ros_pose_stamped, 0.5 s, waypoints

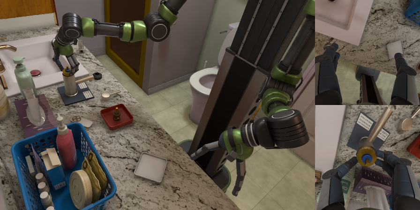R 620 -466 150, -2 5 -100, -50 86 5, 38, tips 0 -30 144, 12 26 146, -12 24 146. L 479 300 215, 34 0 -94, 24 -97 9, 126, tips 0 75 145, 12 -74 147, -12 -74 147. Base. Camera 885 430 776, -52 -53 -67, -78 61 13
right_pose: {position: {x: 0.6205, y: -0.4658, z: 0.1496}, orientation: {x: 0.260, y: -0.965, z: -0.025, w: 0.004}}
right_gripper: {position: 0.0380}
right_thumb: {thumb_x: 0.0000, thumb_y: -0.0303, thumb_z: 0.1444}
right_index: {index_x: 0.0115, index_y: 0.0258, index_z: 0.1462}
right_middle: {middle_x: -0.0115, middle_y: 0.0238, middle_z: 0.1463}
left_pose: {position: {x: 0.4789, y: 0.3000, z: 0.2150}, orientation: {x: 0.976, y: 0.129, z: 0.173, w: 0.024}}
left_gripper: {position: 0.1261}
left_thumb: {thumb_x: 0.0000, thumb_y: 0.0752, thumb_z: 0.1454}
left_index: {index_x: 0.0115, index_y: -0.0741, index_z: 0.1465}
left_middle: {middle_x: -0.0115, middle_y: -0.0741, middle_z: 0.1465}
base: {forward: 0.0000, left: 0.0000, turn_left: 0.000}

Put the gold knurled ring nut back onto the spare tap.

right_pose: {position: {x: 0.6184, y: -0.4672, z: 0.1482}, orientation: {x: -0.332, y: -0.941, z: -0.053, w: -0.019}}
right_gripper: {position: 0.0230}
right_thumb: {thumb_x: 0.0000, thumb_y: -0.0170, thumb_z: 0.1408}
right_index: {index_x: 0.0115, index_y: 0.0147, index_z: 0.1434}
right_middle: {middle_x: -0.0115, middle_y: 0.0136, middle_z: 0.1433}
left_pose: {position: {x: 0.4786, y: 0.2993, z: 0.2154}, orientation: {x: 0.976, y: 0.128, z: 0.173, w: 0.024}}
base: {forward: 0.0000, left: -0.0001, turn_left: -0.001}
